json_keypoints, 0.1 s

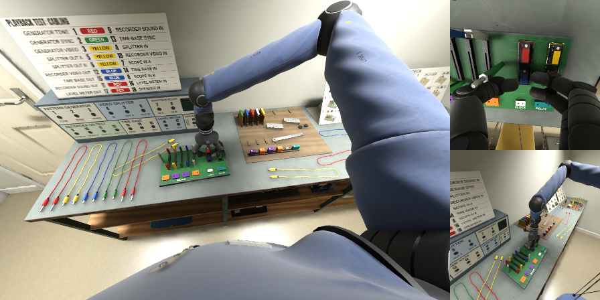R 613 15 62, 0 1 -100, 6 -100 -1, 20, tips 0 -23 158, 15 20 160, -15 20 160. Base. Head -7 52. Camera 132 -13 712, 61 -7 -79, -12 -99 0
{"arm": {"points": [612.4, 13.6, 182.5, 611.2, 34.7, 62.7, 613.8, -5.1, 62.3], "thumb": [0.0, -22.5, 157.8], "index": [15.2, 20.0, 159.9], "middle": [-15.2, 19.6, 159.7]}, "base": [0.0, 0.0, 0.000], "head": [-0.122, 0.903]}

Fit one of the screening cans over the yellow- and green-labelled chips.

{"arm": {"points": [612.6, 14.0, 211.0, 611.3, 34.9, 91.2, 613.9, -4.8, 90.8], "thumb": [0.0, -22.3, 158.7], "index": [15.2, 20.3, 160.0], "middle": [-15.2, 19.7, 159.8]}}
